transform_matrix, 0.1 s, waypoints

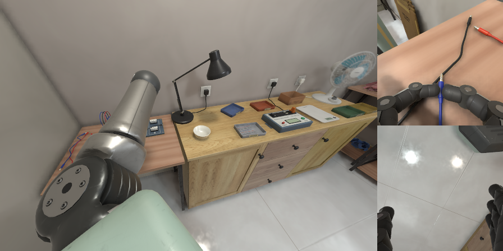R 322 -411 -5, 0 0 -100, 0 100 0, 126, tips 0 -75 145, 23 74 147, 0 74 147, -23 74 147. L 132 643 1, -73 -37 -57, -36 92 -14, 2, tips 0 12 129, 23 -100 131, 0 -8 131, -23 -102 130. Base. Head 45 38. Camera 114 61 552, 56 56 -62, 71 -71 0
right matrix: -1.000 0.000 -0.002 0.322 0.000 1.000 0.001 -0.411 0.002 0.001 -1.000 -0.005; gripper: 0.126; thumb: 0.000 -0.075 0.145; index: 0.023 0.074 0.147; middle: 0.000 0.074 0.147; ring: -0.023 0.074 0.147
left matrix: -0.581 -0.361 -0.729 0.132 -0.106 0.922 -0.372 0.643 0.807 -0.139 -0.574 0.001; gripper: 0.002; thumb: 0.000 0.012 0.129; index: 0.023 -0.100 0.131; middle: 0.000 -0.008 0.131; ring: -0.023 -0.102 0.130
base: 0.000 0.000 0.000
head: 0.786 0.664

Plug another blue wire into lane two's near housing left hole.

right matrix: -1.000 0.000 -0.001 0.323 0.000 1.000 0.000 -0.411 0.001 0.000 -1.000 -0.005
left matrix: -0.579 -0.359 -0.732 0.132 -0.101 0.923 -0.372 0.643 0.809 -0.141 -0.570 0.011; gripper: 0.000; thumb: 0.000 -0.003 0.119; index: 0.023 -0.090 0.139; middle: 0.000 0.017 0.112; ring: -0.023 -0.096 0.135
head: 0.781 0.664
